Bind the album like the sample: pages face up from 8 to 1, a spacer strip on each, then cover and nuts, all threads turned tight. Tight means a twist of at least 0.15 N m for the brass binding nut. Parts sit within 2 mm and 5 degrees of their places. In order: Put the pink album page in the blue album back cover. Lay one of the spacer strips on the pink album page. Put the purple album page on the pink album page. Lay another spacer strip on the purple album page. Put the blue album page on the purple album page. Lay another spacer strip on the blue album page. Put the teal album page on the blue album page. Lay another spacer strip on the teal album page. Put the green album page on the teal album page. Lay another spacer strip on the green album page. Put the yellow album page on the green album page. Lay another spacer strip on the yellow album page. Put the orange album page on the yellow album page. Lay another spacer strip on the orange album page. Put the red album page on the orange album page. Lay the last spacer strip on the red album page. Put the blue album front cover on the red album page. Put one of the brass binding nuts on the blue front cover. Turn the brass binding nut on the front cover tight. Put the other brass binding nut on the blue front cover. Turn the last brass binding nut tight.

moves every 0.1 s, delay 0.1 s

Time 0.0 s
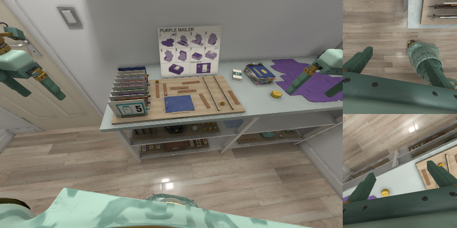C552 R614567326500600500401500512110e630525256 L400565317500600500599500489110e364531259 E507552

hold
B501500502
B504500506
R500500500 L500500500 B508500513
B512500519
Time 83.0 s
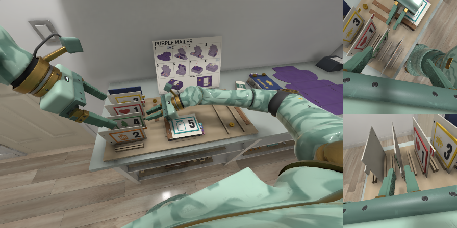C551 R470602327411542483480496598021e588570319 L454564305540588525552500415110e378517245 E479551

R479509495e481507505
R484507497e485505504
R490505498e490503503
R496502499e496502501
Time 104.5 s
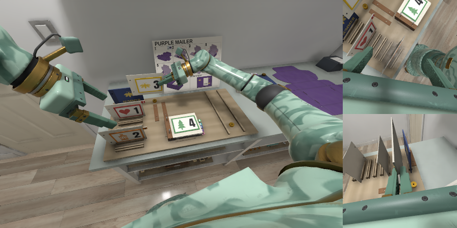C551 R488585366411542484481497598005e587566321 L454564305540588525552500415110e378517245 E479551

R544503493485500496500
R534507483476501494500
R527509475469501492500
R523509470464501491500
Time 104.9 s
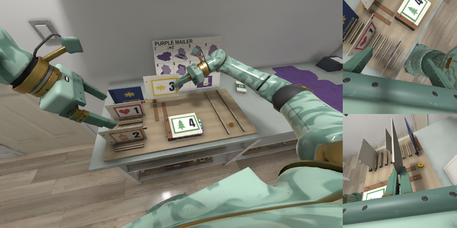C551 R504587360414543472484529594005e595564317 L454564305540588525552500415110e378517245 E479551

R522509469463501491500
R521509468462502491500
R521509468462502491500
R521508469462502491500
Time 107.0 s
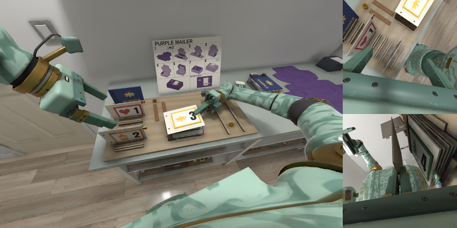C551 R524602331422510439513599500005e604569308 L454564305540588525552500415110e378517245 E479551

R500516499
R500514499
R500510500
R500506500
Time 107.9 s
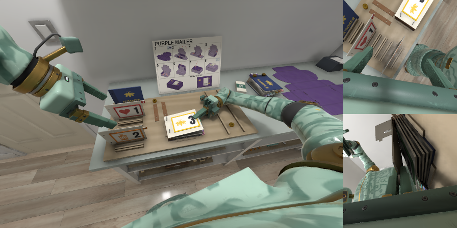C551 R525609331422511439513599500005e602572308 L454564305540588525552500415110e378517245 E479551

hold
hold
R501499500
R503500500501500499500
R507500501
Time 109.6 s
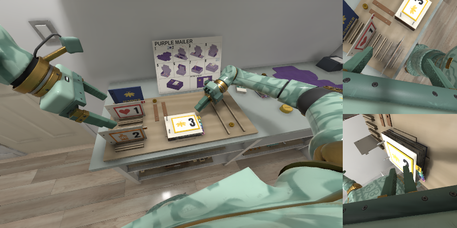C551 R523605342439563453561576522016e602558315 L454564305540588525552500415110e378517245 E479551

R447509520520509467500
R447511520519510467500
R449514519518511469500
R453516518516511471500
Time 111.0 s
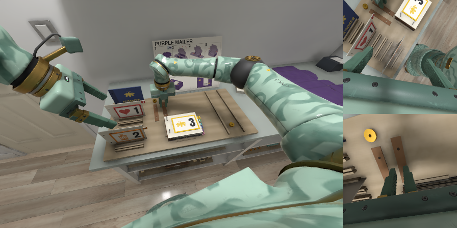C551 R489614356500600500598500520016e557550331 L454564305540588525552500415110e378517245 E479551

hold
hold
R501503500500500500521
R502508501
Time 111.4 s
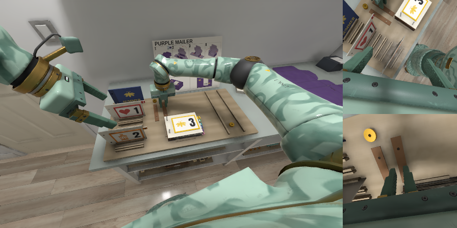C551 R489615356500600500598500520016e557550331 L454564305540588525552500415110e378517245 E479551

R503513502
R503516502
R502515502
R502512501
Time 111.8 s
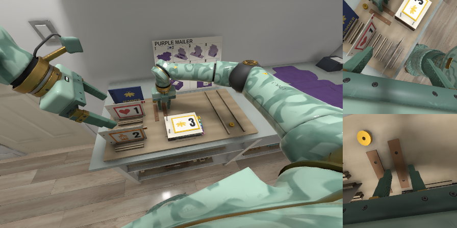C551 R490621357500600500598500520037e557554331 L454564305540588525552500415110e378517245 E479551

R501508500
R500506499
hold
hold
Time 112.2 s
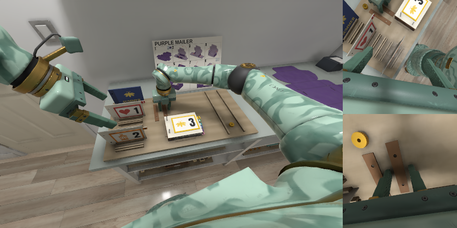C551 R490623357500600501598500520037e556555331 L454564305540588525552500415110e378517246 E479551

hold
R500502499500500500463
hold
hold
hold
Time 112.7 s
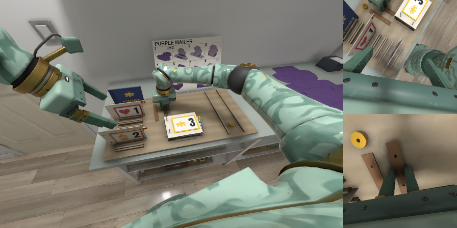C551 R490623357501600501598499520021e556555331 L454564305540588525552500415110e378517245 E479551

R500500499
R500496499
R500487498
R500475496
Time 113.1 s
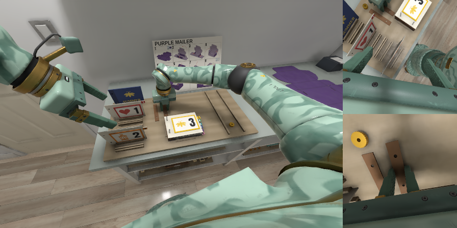C551 R490622357500600500598500520021e557553331 L454564305540588525552500415110e378517245 E479551

R501466491
R503460482499499500500
R505462472
R507470461499500499500
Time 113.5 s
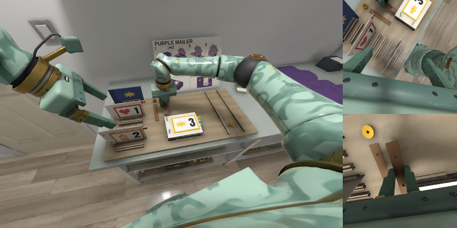C551 R491608352500600501598500520021e562546332 L454564305540588525552500415110e378517245 E479551

R509481452499501499500
R510490448
R509498452499501500500
R507504462
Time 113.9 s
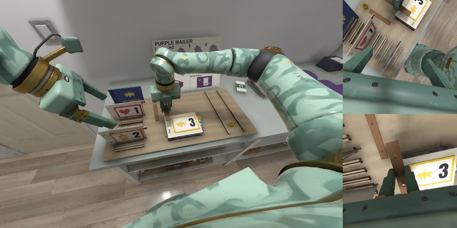C551 R495601333500600501598500520021e568544331 L454564305540588525552500415110e378517245 E479551

R504506476
R502507489
R501505496
hold
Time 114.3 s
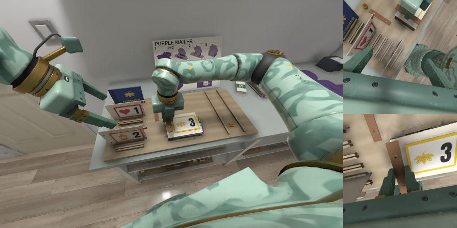C551 R496604324500600500598500519021e569546331 L454564305540588525552500415110e378517245 E479551

hold
hold
R500502500
R499504500501500500500
R499507500501499499500
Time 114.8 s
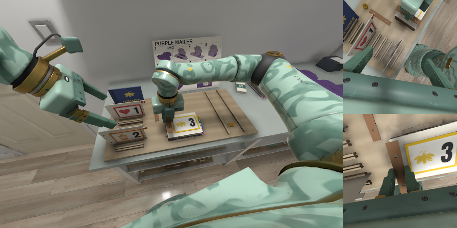C551 R496605324500600500598500519021e568547331 L454564305540588525552500415110e378517245 E479551

R500508499501499499500
R500508499
R500508499
R500511500
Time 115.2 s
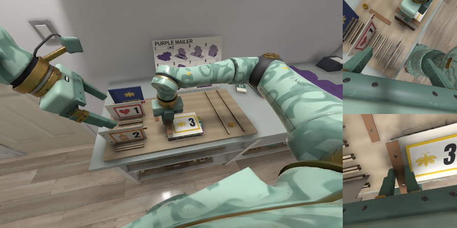C551 R496608324501600501598499520021e568548331 L454564305540588525552500415110e378517245 E479551

R500513500
R500513500
R500511499
R500508499
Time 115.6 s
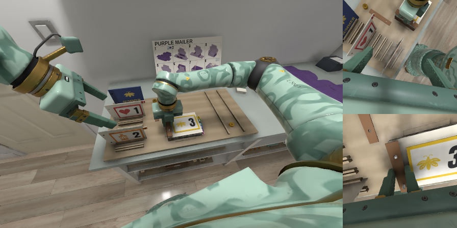C551 R496613325501600502598499520021e567551331 L454564305540588525552500415110e378517246 E479551

hold
hold
hold
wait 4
R500499500500500500510
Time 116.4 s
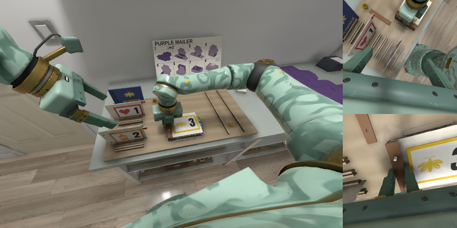C551 R496614324501600501598499520021e568552330 L454564305540588525552500415110e378517245 E479551

R500499500500500500508
hold
hold
R500496499
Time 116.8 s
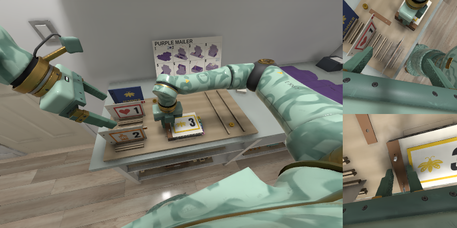C551 R496614324501600501598499520029e568551330 L454564305540588525552500415110e378517245 E479551

R500491499
R499484499500497501500
R498479498500493504500
R495480497500486509500
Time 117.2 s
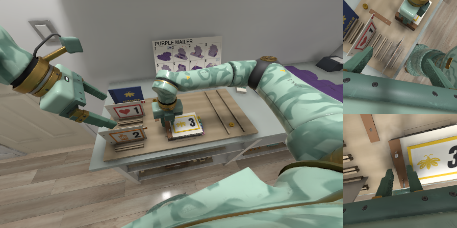C551 R495608324499600501597501524029e569549331 L454564305540588525552500415110e378517245 E479551

R492486495500479514500
R490492493500474518500
R489495492500472521500
R489496492501472524500
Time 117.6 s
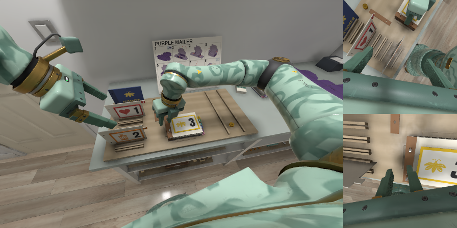C551 R491604321476597496580523556029e578551328 L454564305540588525552500415110e378517245 E479551

R488496491503473525500
R488496491505475526500
R488496491508476528500
R488496492511478528500
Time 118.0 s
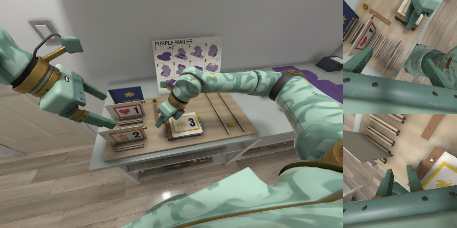C551 R486603318446583486541541581029e589558323 L454564305540588525552500415110e378517245 E479551

R489496492514480528500
R489497493517482527500
R489497493520484526500
R490497492522485524500
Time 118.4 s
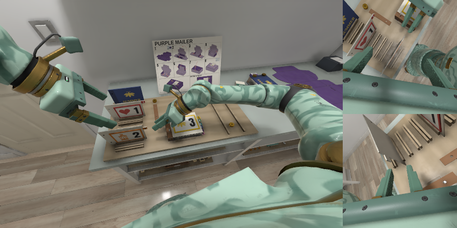C551 R481601314422560483502529596029e596565316 L454564305540588525552500415110e378517245 E479551

R491498493523487521500
R493498495521489516500
R495499496515493511500
R497499497508496507500
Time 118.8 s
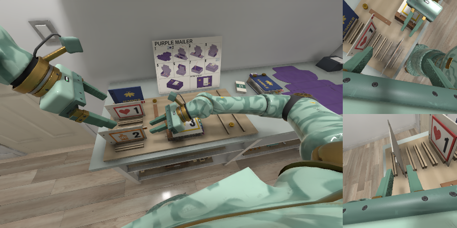C551 R478600312412544484482500598029e599569313 L454564305540588525552500415110e378517245 E479551

R499500498503498503500
hold
hold
R497501499500500500492
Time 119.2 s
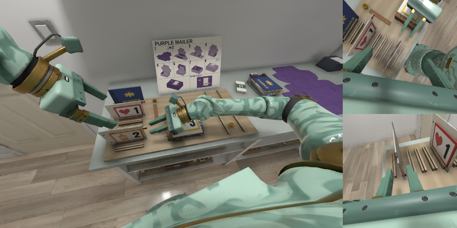C551 R477601311411542484480496598029e599570312 L454564305540588525552500415110e378517245 E479551

R493503498
R486507497
R480510496
R478512495
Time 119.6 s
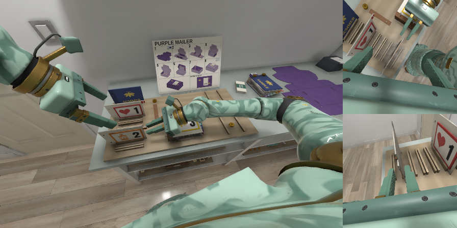C551 R472603311411542484480496598021e594573314 L454564305540588525552500415110e378517245 E479551

R479511495
R484508497
R489505498
R495502499
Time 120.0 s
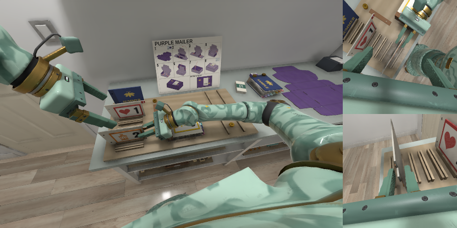C551 R465607309411542484480496598021e587578315 L454564305540588525552500415110e378517245 E479551

hold
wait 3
R500500500500500500479
hold
hold
